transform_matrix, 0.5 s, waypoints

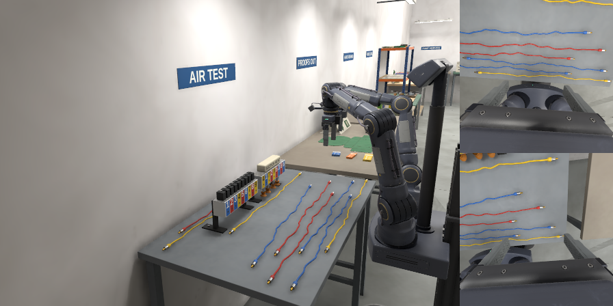R 431 -303 314, 0 0 -100, 0 -100 0, 110. L 376 34 347, 0 0 -100, 0 -100 0, 110. Base. Camera -58 1595 746, 51 -82 -27, -86 -52 -4
right matrix: 1.000 0.000 -0.002 0.431 0.000 -1.000 0.003 -0.303 -0.002 -0.003 -1.000 0.314; gripper: 0.110
left matrix: 1.000 0.000 -0.002 0.376 0.000 -1.000 0.003 0.034 -0.002 -0.003 -1.000 0.347; gripper: 0.110
base: 0.000 0.000 0.000

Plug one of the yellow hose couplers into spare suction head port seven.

right matrix: 1.000 0.000 -0.001 0.431 0.000 -1.000 0.001 -0.302 -0.001 -0.001 -1.000 0.314
left matrix: 1.000 0.000 -0.001 0.376 0.000 -1.000 0.001 0.035 -0.001 -0.001 -1.000 0.347
base: 0.004 -0.034 0.012
